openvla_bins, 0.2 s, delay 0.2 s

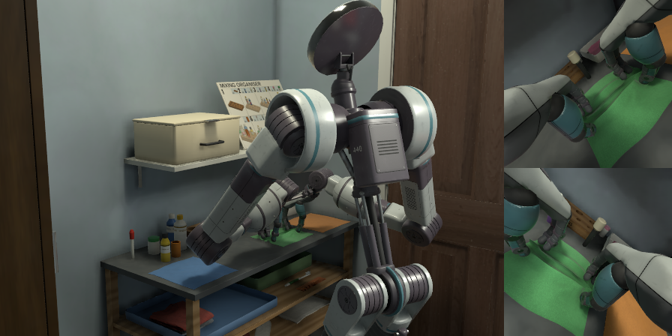R 174 251 2407, 0 98 20, -82 -12 56, 28, tips 21 33 153, 30 82 155, 6 82 154. L 73 272 2295, -1 98 19, 56 17 -81, 28, tips 21 -34 153, 29 -82 155, 6 -82 155. Base. Camera 718, 0 -98 -19

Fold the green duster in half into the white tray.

128 128 128 127 128 127 48 128 132 127 128 125 127 128 127 127 128 128 128 128 128 128 61 128 128 128 129 128 128 128 128 128 128 128 128
